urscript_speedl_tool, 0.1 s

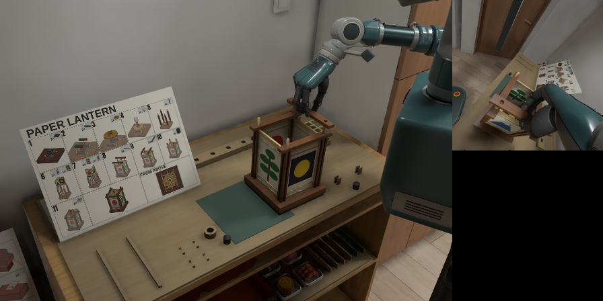R 226 619 1063, -2 100 -3, -86 -3 -50, 14, tips 15 30 125, 24 59 126, 6 60 125, -11 43 56, -22 42 51. Base. Camera 881, 0 58 82, 100 0 0

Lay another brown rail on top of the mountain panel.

speedl(in_tool([-0.001, -0.002, 0.030, 0.00, 0.00, 0.00]), a=5)
rq_move(255)
set_thumb([0.000, 0.000, 0.000])
set_index([0.000, 0.000, 0.000])
set_middle([0.000, 0.000, 0.000])
set_ring([0.000, 0.000, 0.000])
set_little([0.000, 0.000, 0.000])
set_base([0.000, 0.000, 0.00])
